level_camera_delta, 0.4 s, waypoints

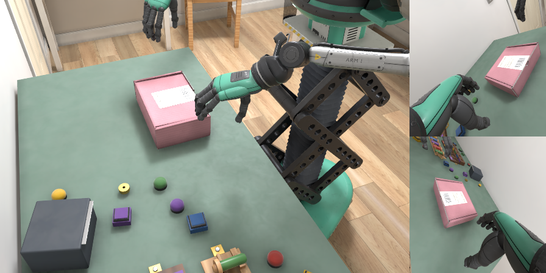R -118 515 1033, 0 100 -1, -50 -1 -87, 84, tips 14 -2 124, 21 96 125, 4 96 125, -13 97 122, -27 94 107. L 37 531 656, -20 98 3, 97 20 -11, 70, tips 15 -4 125, 21 -89 126, 4 -89 125, -13 -89 122, -28 -91 108. Base. Camera 1482, 0 68 74, 100 0 0

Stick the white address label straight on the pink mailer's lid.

done
